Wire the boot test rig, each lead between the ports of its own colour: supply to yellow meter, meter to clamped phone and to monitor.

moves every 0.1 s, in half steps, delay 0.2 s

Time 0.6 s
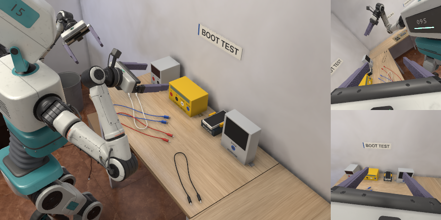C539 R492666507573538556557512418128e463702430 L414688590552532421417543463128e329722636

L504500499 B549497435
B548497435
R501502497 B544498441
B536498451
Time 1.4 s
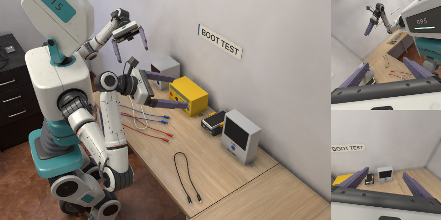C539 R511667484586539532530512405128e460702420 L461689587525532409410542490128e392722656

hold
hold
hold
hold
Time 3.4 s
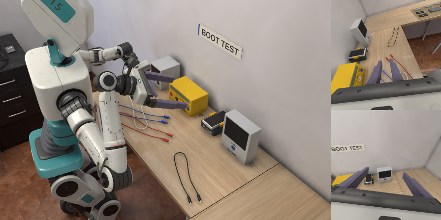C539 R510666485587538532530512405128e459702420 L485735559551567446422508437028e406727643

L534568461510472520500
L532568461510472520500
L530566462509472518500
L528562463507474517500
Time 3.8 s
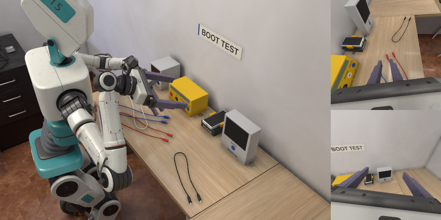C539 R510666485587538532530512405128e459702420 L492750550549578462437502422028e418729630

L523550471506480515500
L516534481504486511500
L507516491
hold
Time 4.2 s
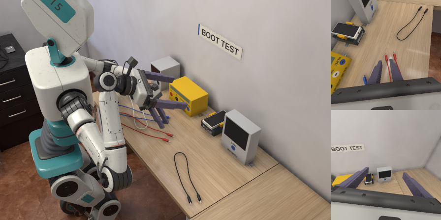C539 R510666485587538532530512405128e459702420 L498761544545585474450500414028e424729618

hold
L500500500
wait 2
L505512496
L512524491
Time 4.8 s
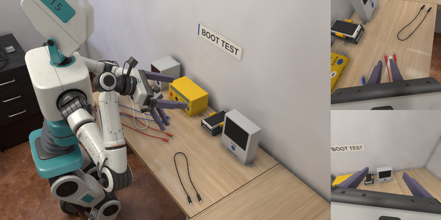C539 R510666485586538532530512405128e459702420 L498762543545585474450500413028e424729617

L519536488
L521540487
L516532492
L510518494
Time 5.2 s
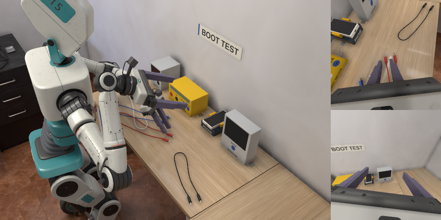C539 R510666485586538532530512405128e459702420 L501768541545585474450500413028e424731614

L505508496
L501504497500500500472
hold
L502504499
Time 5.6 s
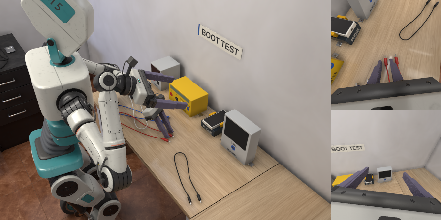C539 R510666485587538532530512405128e459702420 L502771540545585474450500413028e424731613

hold
hold
hold
L499502498
L500492500
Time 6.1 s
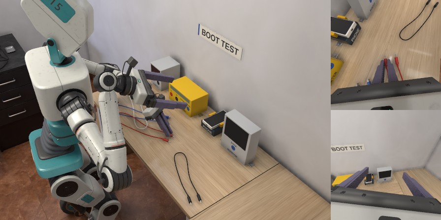C539 R510666485587538532530512405128e459702420 L503771540545585474450500413011e425731613

L498478505500498500500
L495452519500490500500
L490436534500482500500
L485432549500478500500e500484522
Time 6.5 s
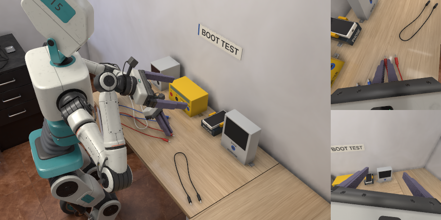C539 R510666484586538532530512405128e459702420 L502768541545585475451500413011e425729615

L481440561500476500500e495490526
L476462576501472502500
L471482589501470502500
L465494598500470500500
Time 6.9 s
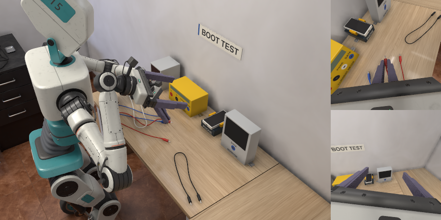C539 R510666485586538532530512405128e460702420 L499754553550585482467500406011e424727621

L465500602502470499500
L465504602503470501500e455498561
L464504600501472502500e455486565
L463502601501472502500
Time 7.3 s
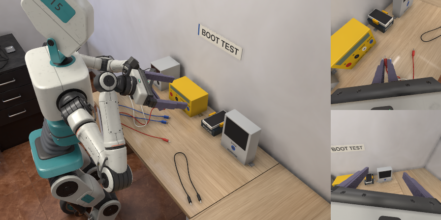C539 R510666485586538533530512405128e460702420 L492753574553585494489500401011e414728634

L463502603501470502500
L463502601501470502500
L463502601500470500500
L463502601500470500500
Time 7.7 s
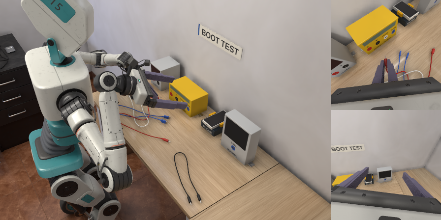C539 R510666485586538532530512405128e460702420 L483753596552585506511500401011e403727646

L463502601501470502500
L463502601503470501500
L463502601502470499500
L468508594500472500500
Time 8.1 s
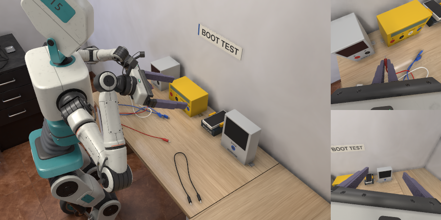C539 R510666485586538532530512405128e460702420 L475754618549585517533500406011e390726654

L476518581501474502500
L493532559501478502500
L508538538500484500500
L514528520502490499500
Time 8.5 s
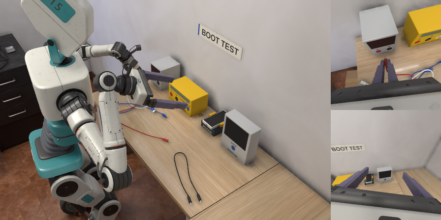C539 R510666485586538532530512405128e460702420 L469757637544586527552500414011e380725658

L512512508
L505504502500500500500
hold
hold
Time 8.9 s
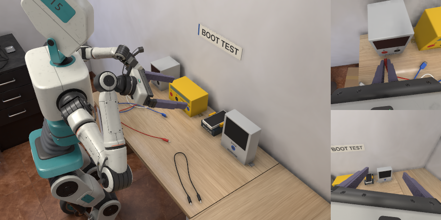C539 R510666485586538532530512405128e460702420 L472762641543585530557500418011e381726657

hold
hold
hold
L503500503
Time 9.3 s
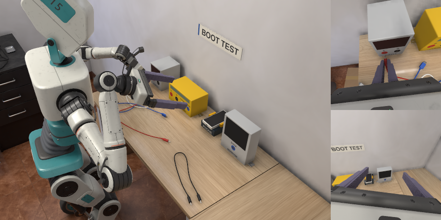C539 R510666485586538532530512405128e459702420 L472762641543585529557500418011e380726657

L507498506
L509498507
L511498506
L511500506
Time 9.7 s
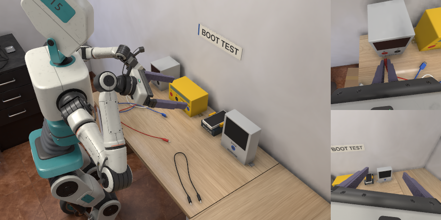C539 R510666485586538532530512405128e459702420 L473761642543585530557500418011e381726657

L512500508
L515498511
L520498513
L521498515
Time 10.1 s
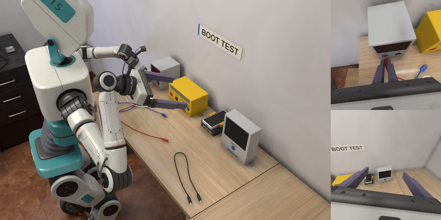C539 R510666484587538532530512405128e459702420 L475761644542586529556500417011e383726657

L521498515
hold
L512498508
L503500503
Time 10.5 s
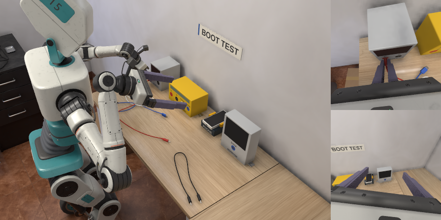C539 R510666484587538532530512405128e459702420 L477761645541587528556500417011e384725656

L498500501
L497500499
hold
hold
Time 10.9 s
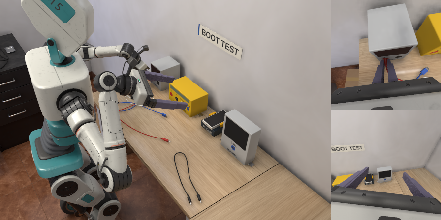C539 R510666485586538532530512405128e460702420 L477761645543586529556500417011e383726657

L497500499500500500519
hold
hold
L500500500
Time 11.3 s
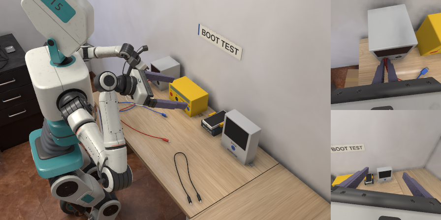C539 R510666485586538532530512405128e460702420 L477761645543586529556500417025e383726657

R502510506499498503460 L497494499
R507526517498494505460 L491482493
R512548530496486510460 L479468495
R518572545492480518500 L465456505
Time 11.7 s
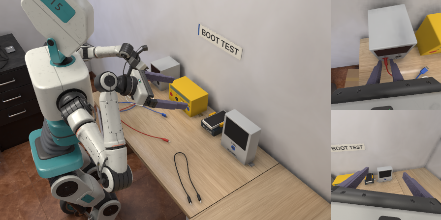C539 R511669486585540534532512406128e460703420 L475760644543586529557500418030e383725657

R519586555491476521460 L451452522
R519590559491476521460 L437460542
R512588562491474521460 L431466555
R501584568490472517460 L430468558
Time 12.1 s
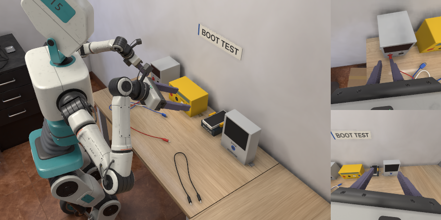C539 R515686497572554544545512412076e460709422 L465750649543585530557500418030e374720662

R493580574491470514464 L438472550
R485576577491468514500 L455480537
R481570576492468512500 L475488523
R479566573492470512500e515464500 L491496510
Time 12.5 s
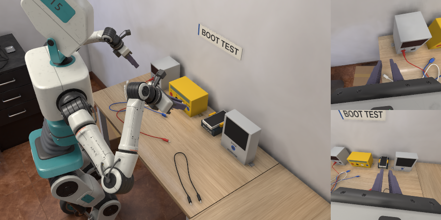C539 R514704513553566553562512423018e460707421 L452744659543585529556500417030e357711665

R476562570493470509500e531500524
R467556575492468507500e550540549
R456554580492466507500e553554563
R450552580493464505500e545550566
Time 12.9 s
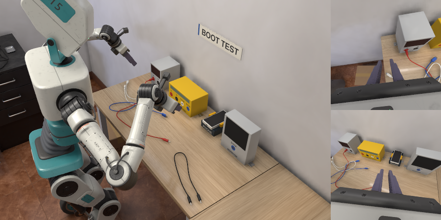C539 R508718529535573559578513438018e467707426 L451744661543585529556500417030e355710666

R445550578493464505500e539546566
R442550577493464503500e535546572
R441548575493464503500
R437544570494464500500
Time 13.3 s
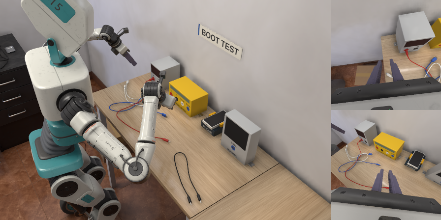C539 R497730546516577562591513461018e476718442 L451744661543585529557500418030e356710666

R433538563496464500500
R428534558495464498500
R423530556495464498500
R423530556497464497500
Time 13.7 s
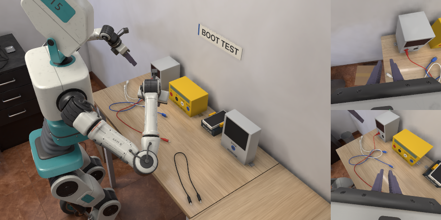C539 R482738561499580560598511486018e481724456 L451744661543586529557500418030e356710666

R424530554497464497500
R423528550496464495500
R423526545496464495500
R422526537496464495500
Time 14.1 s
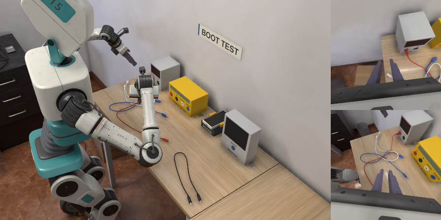C539 R465745572486582555599508513018e483728471 L451744661543586529557500418030e356710666

R421524529497464493500
R422520525498466490500
R420520525499466492500
R420520525499464492500
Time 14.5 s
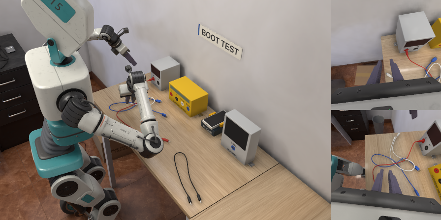C539 R448750579477585548592503539018e483730485 L451744661543586529557500418030e356710666

R425524523497464493500
R432530523497468493500
R443536520496474495500
R464534517497482499500
